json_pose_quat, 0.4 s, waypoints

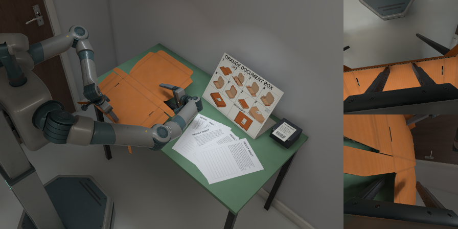R 743 -125 875, 1 93 -37, 1 37 93, 110. L 455 13 804, 34 0 -94, 1 100 1, 79. Base. Camera -207 -1146 2223, 48 48 -74, 72 -70 1
{"right": {"position": [0.743, -0.125, 0.875], "rotation": [0.004, 0.007, 0.827, 0.562], "gripper": 0.110}, "left": {"position": [0.455, 0.013, 0.804], "rotation": [0.174, 0.008, 0.985, 0.002], "gripper": 0.079}, "base": [0.000, 0.000, 0.000]}

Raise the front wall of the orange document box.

{"right": {"position": [0.743, -0.110, 0.869], "rotation": [0.005, 0.008, 0.827, 0.562]}, "left": {"position": [0.455, 0.013, 0.802], "rotation": [0.173, 0.007, 0.985, 0.004], "gripper": 0.081}}
